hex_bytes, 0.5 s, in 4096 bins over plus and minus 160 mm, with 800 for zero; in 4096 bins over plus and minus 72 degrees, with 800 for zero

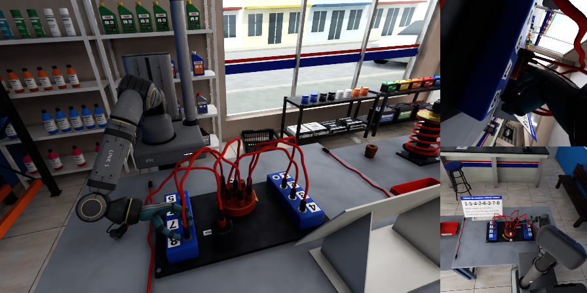R -121 448 372, 74 51 -44, 53 -3 85, 29, tips 12 19 105, 17 60 105, 4 60 105. Base. Camera 531, -2 48 88, 100 5 0

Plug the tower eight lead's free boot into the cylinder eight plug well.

73880C4F0800800800A74800800800800800800800800800800800800
